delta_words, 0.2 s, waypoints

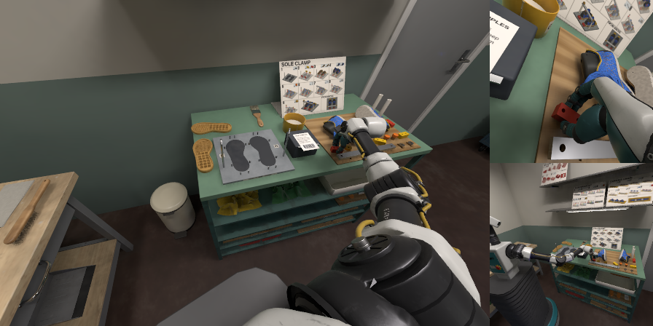R 448 574 639, 0 100 0, 6 0 100, 19, tips 16 30 124, 23 64 125, 7 63 126, -10 40 59, -21 40 54. Base. Head -30 45. Camera 601, 1 73 68, 100 -1 0

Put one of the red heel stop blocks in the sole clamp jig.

R left 2 up 14 close 15t502521493i498490496m499488495r500501497l500500498 B500500500 E501500
